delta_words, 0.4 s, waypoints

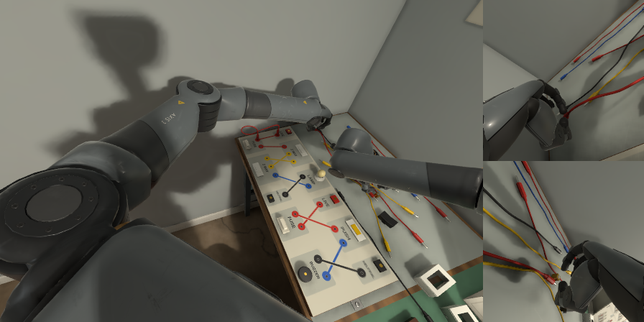R 430 538 289, 18 87 -45, 98 -10 20, 9, tips 17 28 108, 26 64 109, 6 44 75, -13 40 67. L 293 520 566, 0 99 13, -92 5 -40, 0, tips 18 -33 108, 25 -54 109, 6 -45 63, -14 -42 57. Base. Head 28 52. Camera 1393, -1 79 61, 100 2 0

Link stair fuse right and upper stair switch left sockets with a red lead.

R left 4 down 30 away 6 tipnear 10 ccw 3 tipright 3 close 1t501500500i500500500m500500500r500500499 L right 0 open 1t501494497i500505497m500500500r500500500 B500500500
